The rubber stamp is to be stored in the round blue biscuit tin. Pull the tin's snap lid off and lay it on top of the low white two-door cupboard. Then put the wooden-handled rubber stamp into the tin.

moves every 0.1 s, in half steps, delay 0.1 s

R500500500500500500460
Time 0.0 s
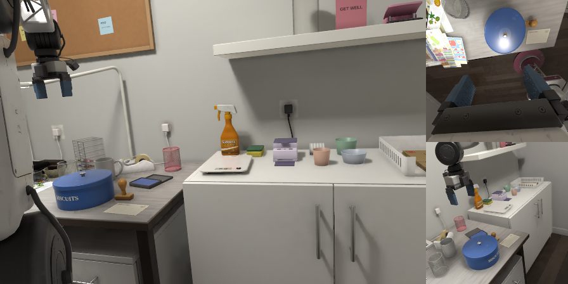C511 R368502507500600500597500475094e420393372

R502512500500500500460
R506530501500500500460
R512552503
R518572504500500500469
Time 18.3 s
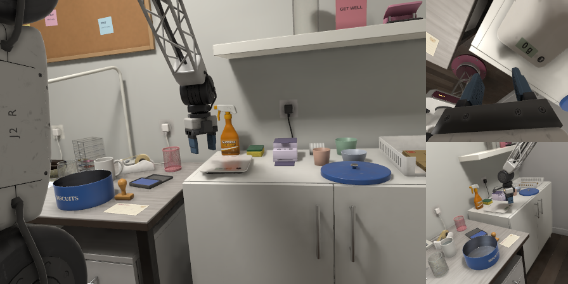C511 R487556496501600500584500555055e458401384

R394500515502478500500
R394500515502478500500
R393500513500478502500
R392500515500478502500
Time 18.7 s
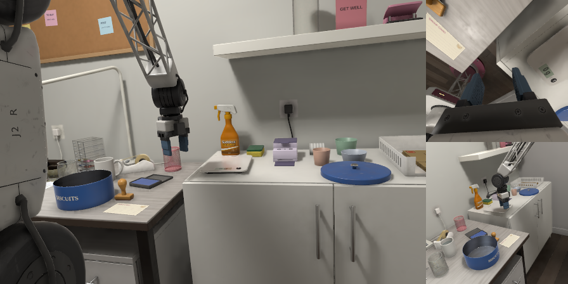C511 R464556499501600500574499568055e450400384

R394500515500478500500
R394500515500480500500
R395502513500480502500
R395512513500478502500
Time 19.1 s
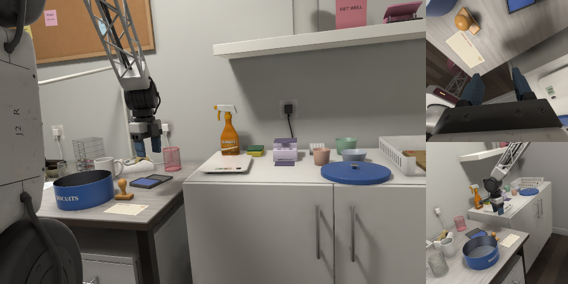C511 R441556502501600500562500579055e441401386

R401526512500478500500
R422544511500486500500
R445554508
R470550504
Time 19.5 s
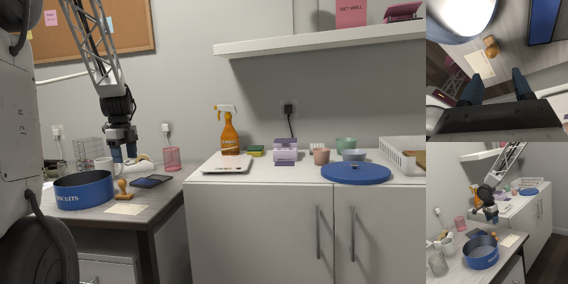C511 R420561504501600500550500587055e433404391

R490538500
R500520500
R500506500
hold
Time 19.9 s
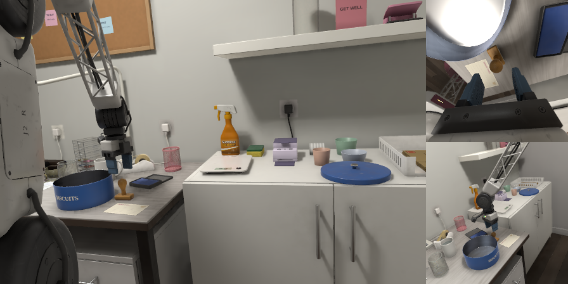C511 R416570505500600500549500587055e430408397

hold
hold
hold
hold
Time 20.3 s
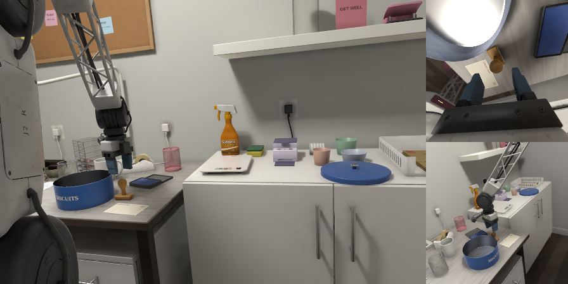C511 R416570505500600500550500587055e431408397

hold
hold
hold
hold
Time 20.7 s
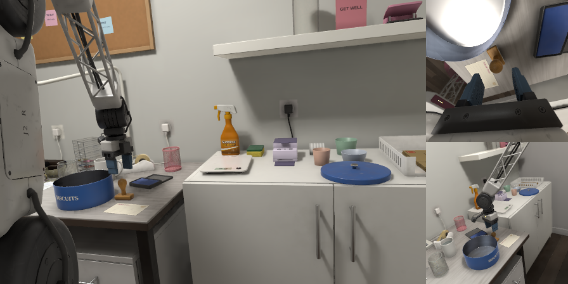C511 R416570505500600500550500587055e431408397

hold
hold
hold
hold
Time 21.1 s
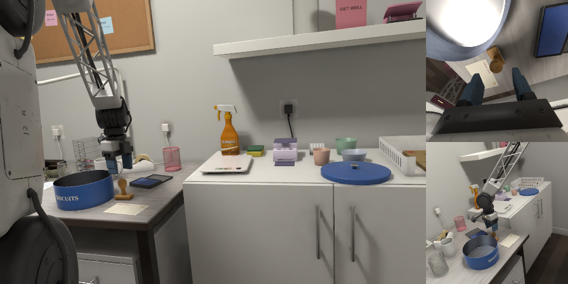C511 R416570505500600500550500587055e431408397

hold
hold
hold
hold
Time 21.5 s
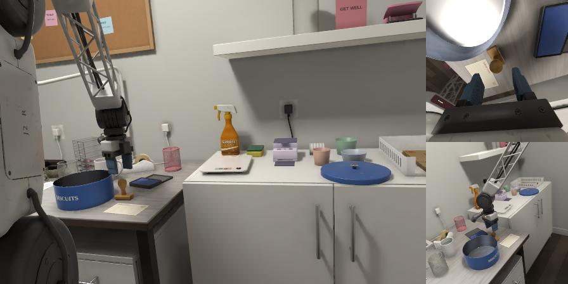C511 R416570505500600500550500587055e431408397

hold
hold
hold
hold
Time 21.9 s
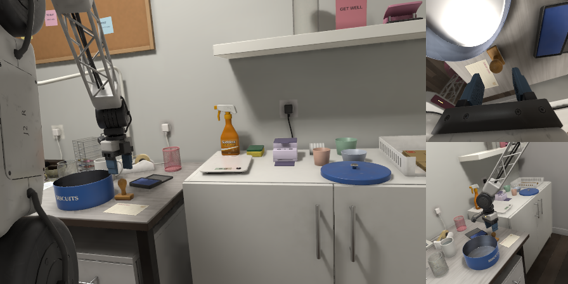C511 R416570505500600500550500587055e431408397

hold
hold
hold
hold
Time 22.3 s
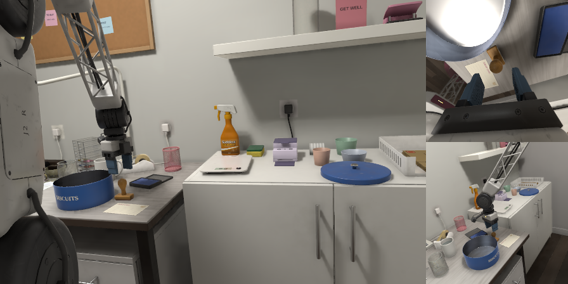C511 R416570505500600500550500587055e431408397

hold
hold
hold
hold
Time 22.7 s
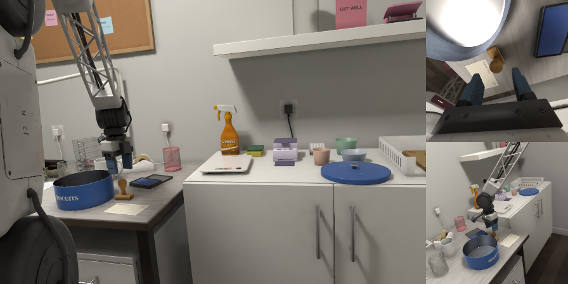C511 R416570505500600500550500587055e431408397

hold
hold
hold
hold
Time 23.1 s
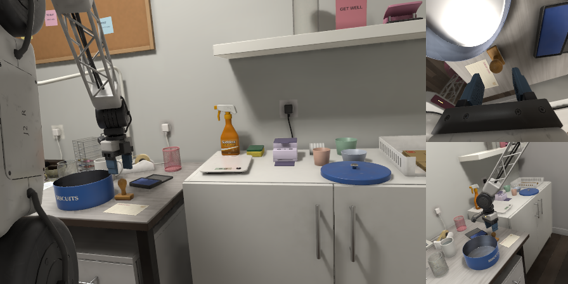C511 R416570505500600500550500587055e431408397

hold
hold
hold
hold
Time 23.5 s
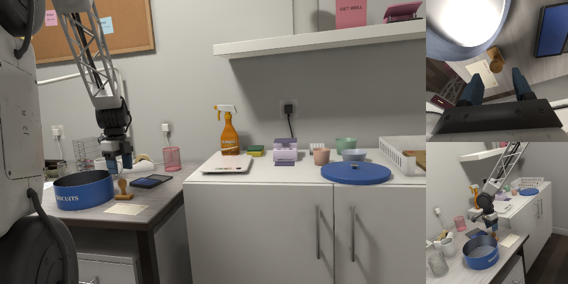C511 R416570505500600500550500587055e431408397

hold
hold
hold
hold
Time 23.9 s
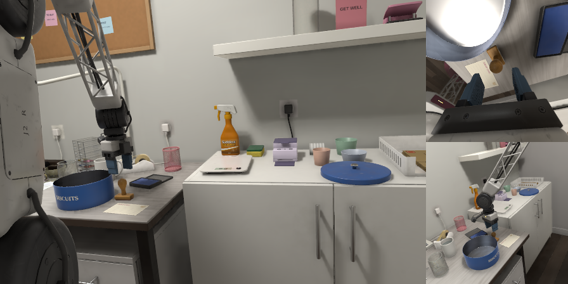C511 R416570505500600500550500587055e431408397

R498520500
R498540500
R498550498
R498552498
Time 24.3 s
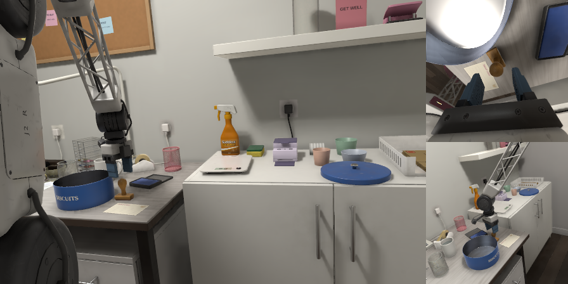C511 R416575505500600500550500587055e430411401

R498548498
R500536500
R500520502
hold
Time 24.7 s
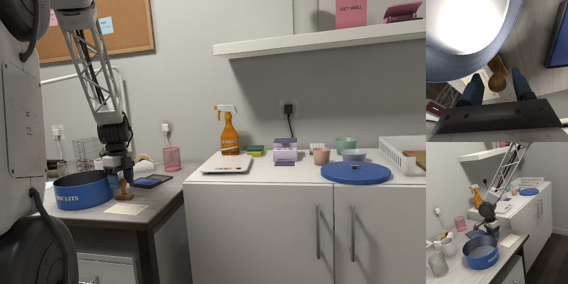C511 R416584504500600500550500587055e429414405

hold
R500500500500500500460
R500500500500500500460
R500500500500500500460
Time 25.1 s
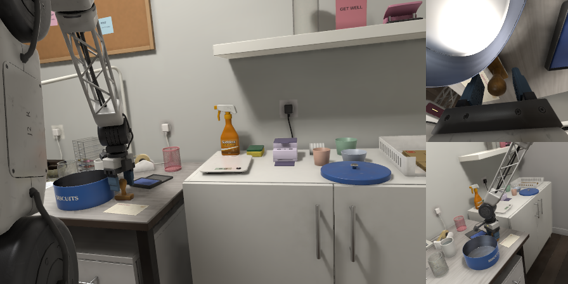C511 R416585504500600500550500587055e429414405

R500500500500500500460
R500500500500500500469
hold
hold
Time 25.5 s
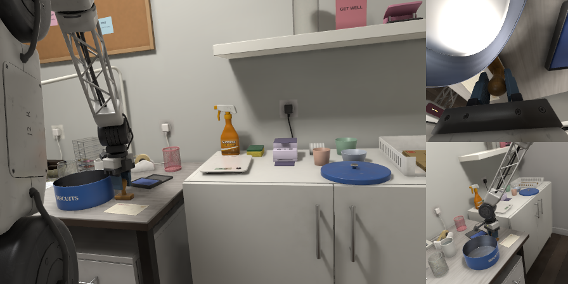C511 R416585504500600500550500587029e429414405

hold
hold
hold
R500484500
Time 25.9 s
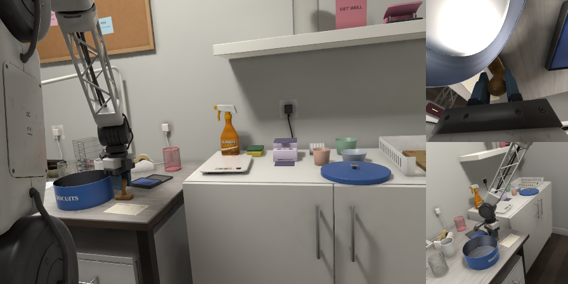C511 R416585504500600500550500587029e429414405

R500468500
R500456500
R500452500
R500456500
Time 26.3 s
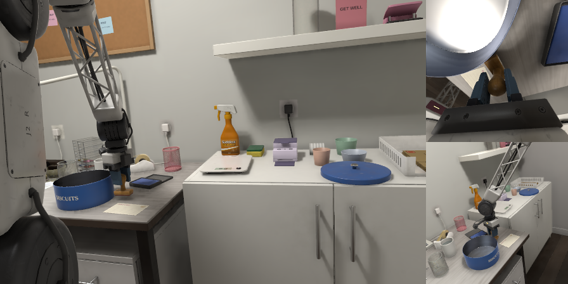C511 R416579504500600500550500587029e430412402

R500470500
hold
R500496500
hold
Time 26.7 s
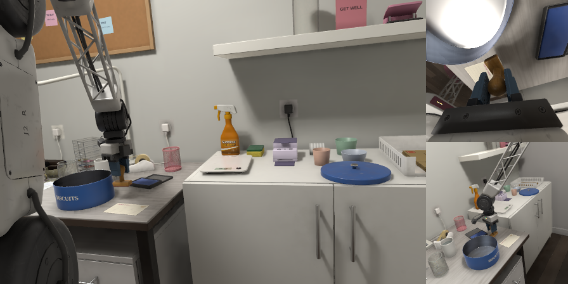C511 R416572505500600500550500587029e430409398

hold
hold
hold
hold
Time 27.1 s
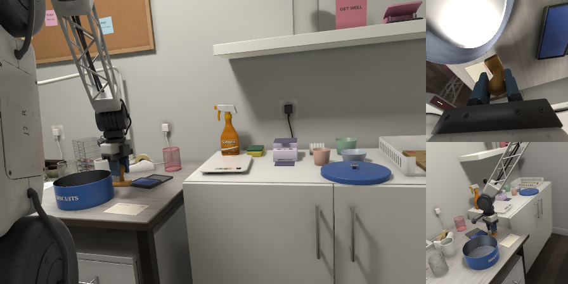C511 R416572505500600500550500587029e430409398

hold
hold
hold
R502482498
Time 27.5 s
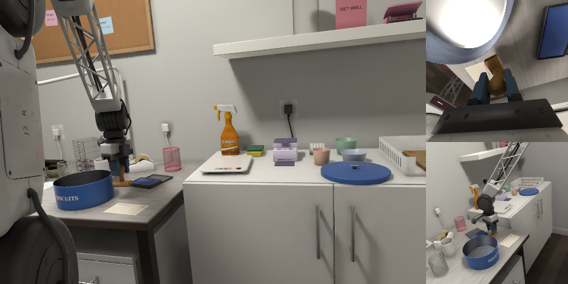C511 R416572504500600500550500587029e430409398

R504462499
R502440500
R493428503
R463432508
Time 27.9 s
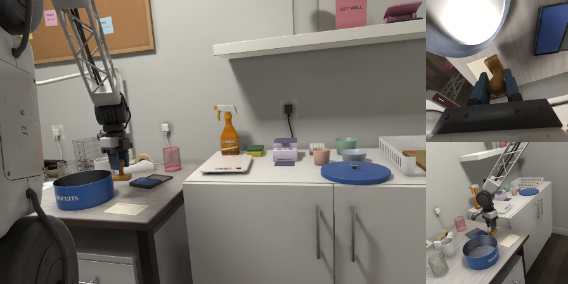C511 R416565504500600500550500587029e431406393

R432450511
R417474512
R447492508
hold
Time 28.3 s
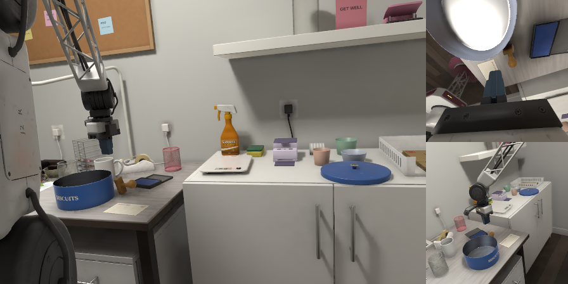C511 R404553506500600500550500587000e427403389

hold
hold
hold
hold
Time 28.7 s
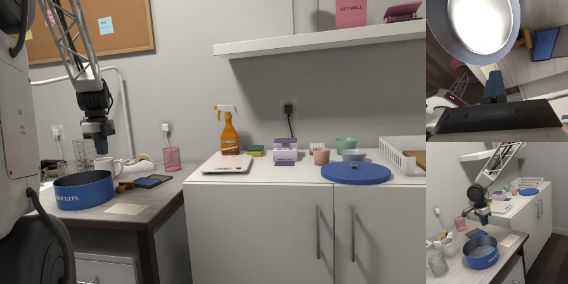C511 R402554507500600500550500587000e426403389

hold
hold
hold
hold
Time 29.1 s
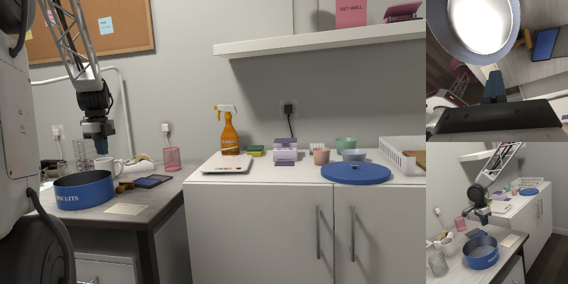C511 R402554507500600500550500587000e426403389

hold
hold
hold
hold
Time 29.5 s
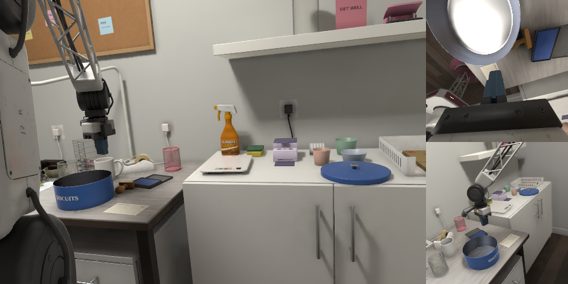C511 R402554507500600500550500587000e426403389

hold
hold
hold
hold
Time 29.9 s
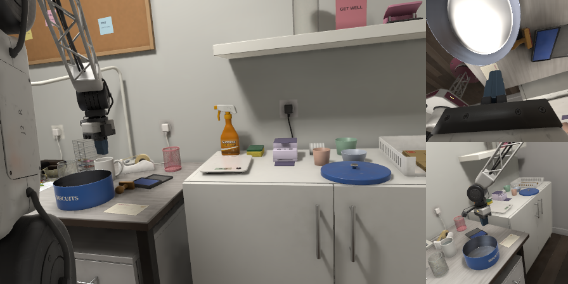C511 R402554507500600500550500587000e426403389

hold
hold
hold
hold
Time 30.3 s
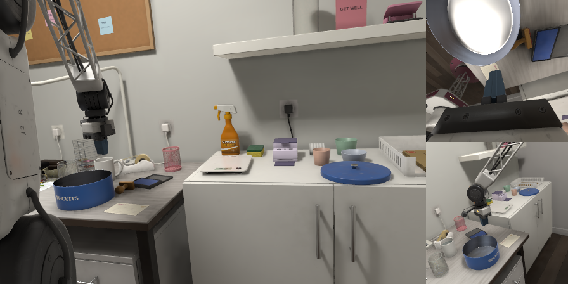C511 R402554507500600500550500587000e426403389

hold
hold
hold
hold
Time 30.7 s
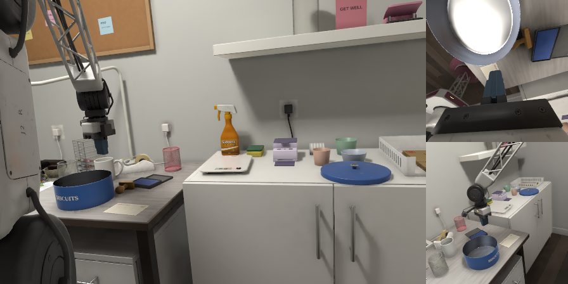C511 R402554507500600500550500587000e426403389

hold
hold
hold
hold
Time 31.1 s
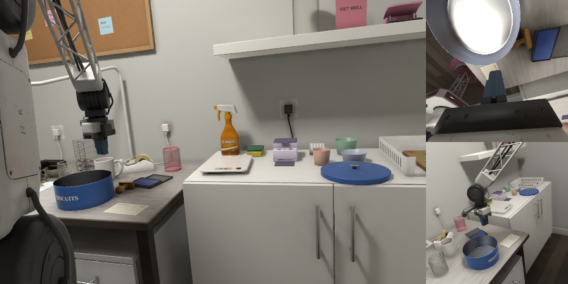C511 R402554507500600500550500587000e426403389

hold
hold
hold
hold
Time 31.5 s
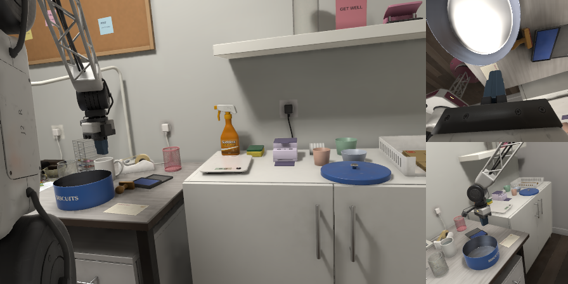C511 R402554507500600500550500587000e426403389

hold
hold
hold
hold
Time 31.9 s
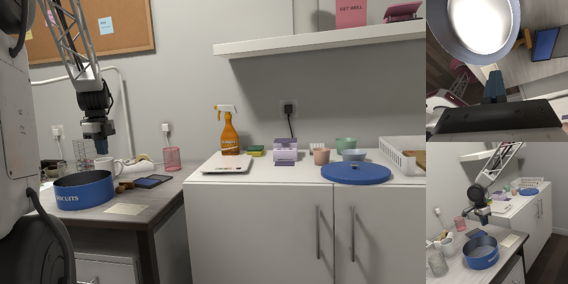C511 R402554507500600500550500587000e426403389

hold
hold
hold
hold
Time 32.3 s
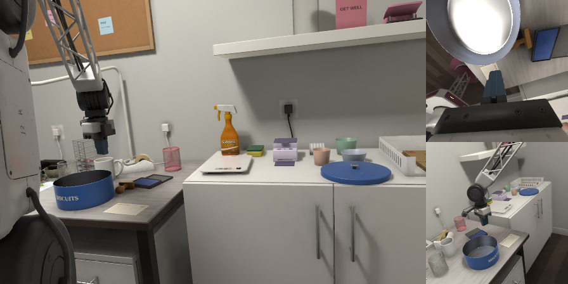C511 R402554507500600500550500587000e426403389

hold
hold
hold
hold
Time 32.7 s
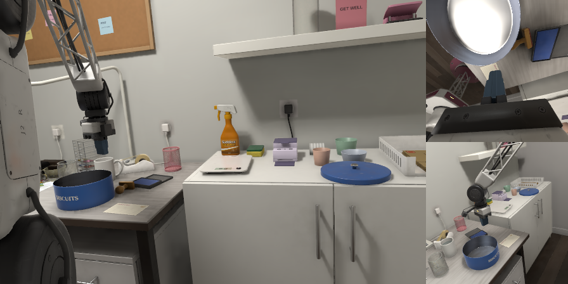C511 R402554507500600500550500587000e426403389

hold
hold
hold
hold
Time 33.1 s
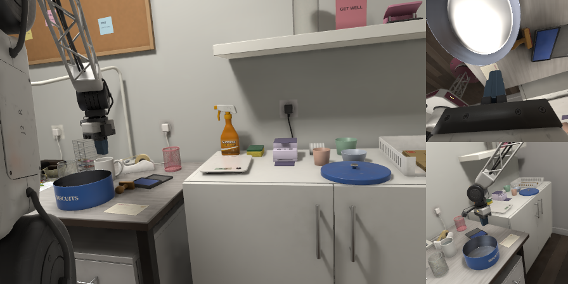C511 R402554507500600500550500587000e426403389

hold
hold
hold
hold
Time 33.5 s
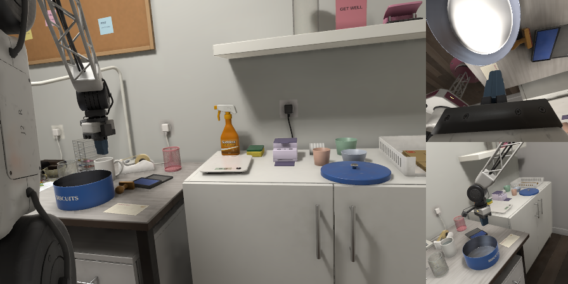C511 R402554507500600500550500587000e426403389

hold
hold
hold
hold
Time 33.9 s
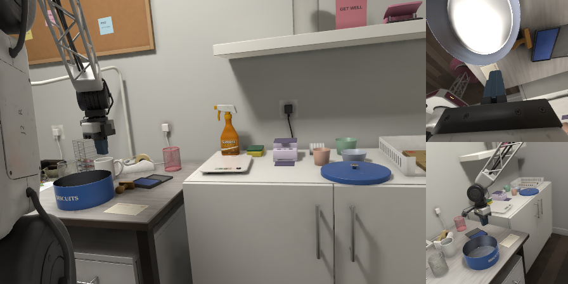C511 R402554507500600500550500587000e426403389

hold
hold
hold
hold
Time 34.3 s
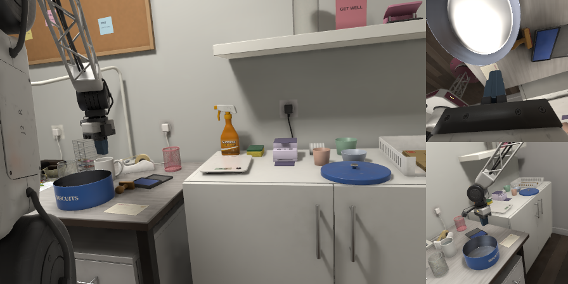C511 R402554507500600500550500587000e426403389

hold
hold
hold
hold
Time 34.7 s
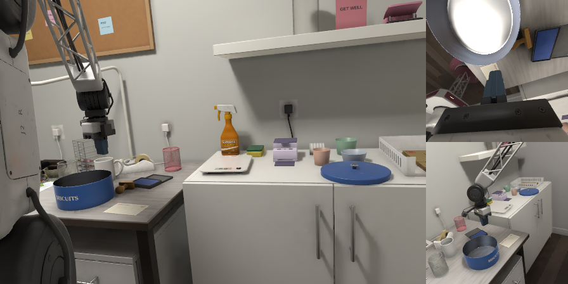C511 R402554507500600500550500587000e426403389

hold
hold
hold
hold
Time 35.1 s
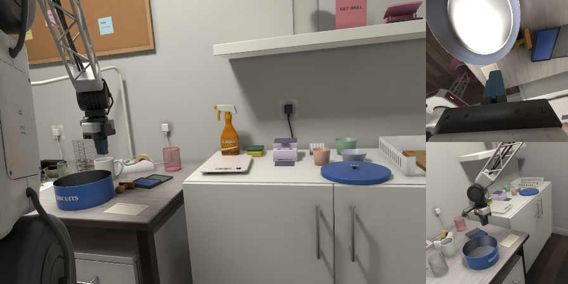C511 R402554507500600500550500587000e426403389

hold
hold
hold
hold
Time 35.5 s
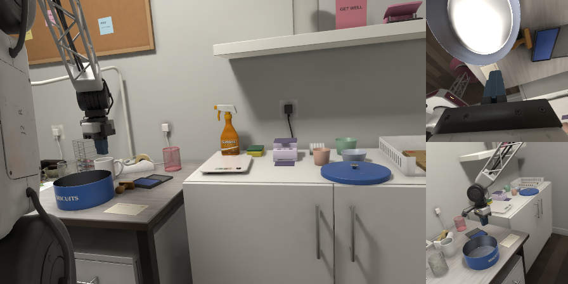C511 R402554507500600500550500587000e426403389

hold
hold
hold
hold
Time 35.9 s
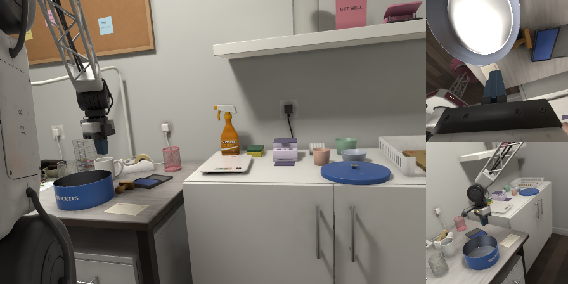C511 R402554507500600500550500587000e426403389

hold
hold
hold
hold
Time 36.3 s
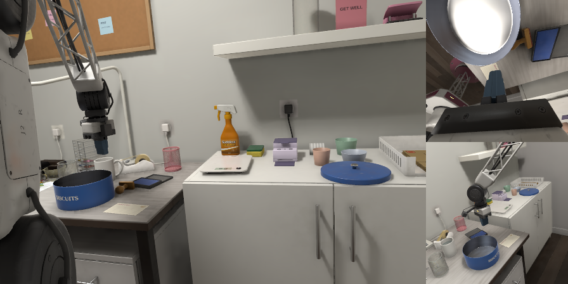C511 R402554507500600500550500587000e426403389

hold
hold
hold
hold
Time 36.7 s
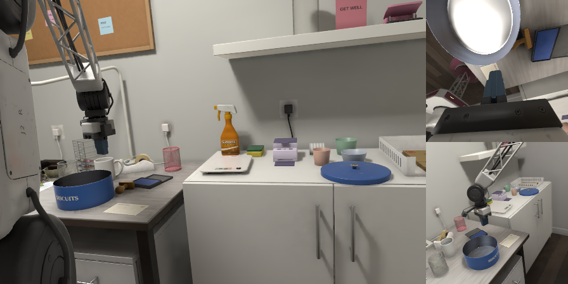C511 R402554507500600500550500587000e426403389

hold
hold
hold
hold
